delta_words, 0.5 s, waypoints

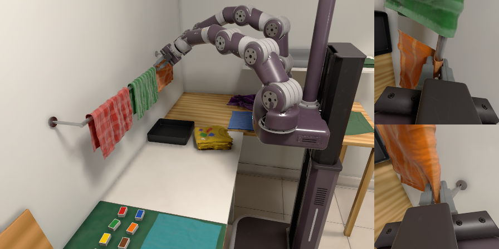R -111 364 1506, -75 63 21, -60 -78 18, 17. L -167 366 1310, -75 62 22, -60 -78 17, 17. Base. Camera 1565, -2 48 88, 100 5 0

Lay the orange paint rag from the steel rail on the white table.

R right 6 up 6 near 2 tipaway 0 close 5 L right 6 up 6 near 1 tipaway 0 close 4 B500500500
